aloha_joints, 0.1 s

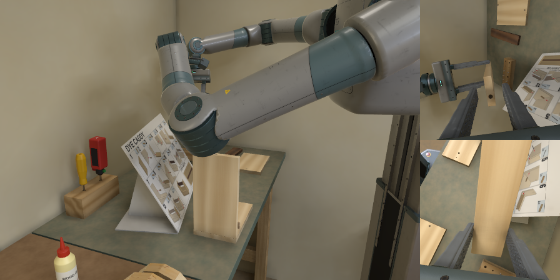R joints 92 71 -103 97 108 -71 -68, 557 -436 269, 0 34 -94, 100 -2 0, 59. L joints 60 3 -59 94 74 -64 73, 560 -267 376, -2 -82 -57, 1 57 -82, 46. Torso joints 867. Base. Camera 395 825 538, 7 -95 -30, -100 -8 0
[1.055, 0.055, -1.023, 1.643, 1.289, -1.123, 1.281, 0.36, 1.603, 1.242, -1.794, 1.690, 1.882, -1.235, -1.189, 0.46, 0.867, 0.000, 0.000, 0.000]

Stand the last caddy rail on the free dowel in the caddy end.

[1.031, -0.030, -1.064, 1.533, 1.240, -1.072, 1.233, 0.36, 1.603, 1.243, -1.793, 1.690, 1.885, -1.235, -1.190, 0.38, 0.867, 0.000, 0.000, 0.000]
